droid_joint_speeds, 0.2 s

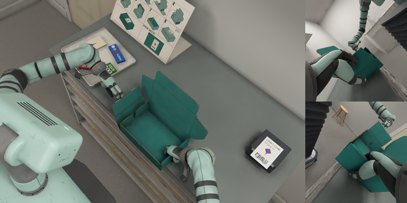R joints 47 44 -49 94 106 -71 -29, 451 -94 17, 0 5 -100, -1 100 5, 5, tips 13 31 104, 18 48 105, 4 49 105. L joints 28 57 -20 91 148 -85 -54, 444 226 110, 1 -50 -87, -2 87 -50, 43, tips 13 -11 104, 17 -67 105, 4 -68 105. Torso joints 250. Base. Camera 77 -314 1110, 39 36 -85, 72 -69 4

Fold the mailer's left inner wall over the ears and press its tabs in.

[0.00, 0.00, 0.00, 0.00, 0.00, 0.00, 0.00, 1.00, 0.000, 0.000, 0.000, 0.000, 0.000, 0.000, 0.000, 0.000, 0.000, 0.15, -0.17, -0.15, 0.32, -0.41, 0.38, 0.27, 0.45, 0.000, 0.000, 0.000, 0.000, 0.000, 0.000, -0.005, -0.005, 0.004, 0.000, 0.000, 0.000, 0.00]
